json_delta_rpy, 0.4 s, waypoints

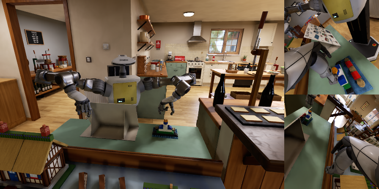R 463 -358 259, -2 -1 -100, 71 70 -2, 34, tips 13 16 134, 16 86 135, 7 47 80, -11 43 71. L 491 199 177, 0 0 -100, 50 86 0, 43, tips 12 -10 132, 16 -91 133, 7 -47 80, -11 -44 71. Base. Camera 1336 -342 637, -88 37 -30, 38 92 0

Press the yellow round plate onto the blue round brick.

{"right": {"position": {"x": -0.3, "y": 0.4, "z": 0.1}, "rotation": {"roll": -0.1, "pitch": 0.0, "yaw": 0.0}, "thumb": {"thumb_x": -0.2, "thumb_y": 0.1, "thumb_z": 0.0}, "index": {"index_x": 0.0, "index_y": 0.8, "index_z": 0.5}, "middle": {"middle_x": 0.0, "middle_y": 0.0, "middle_z": 0.1}, "ring": {"ring_x": 0.2, "ring_y": -0.2, "ring_z": -0.4}}, "left": {"position": {"x": -77.5, "y": 45.2, "z": 39.8}, "grip": 0.65, "thumb": {"thumb_x": -3.3, "thumb_y": 16.1, "thumb_z": 2.2}, "index": {"index_x": -0.2, "index_y": -18.5, "index_z": 2.4}, "middle": {"middle_x": 0.0, "middle_y": 0.0, "middle_z": 0.1}, "ring": {"ring_x": 0.0, "ring_y": 0.0, "ring_z": 0.1}}, "base": {"forward": 0.1, "left": 0.0, "turn_left": 0.0}}
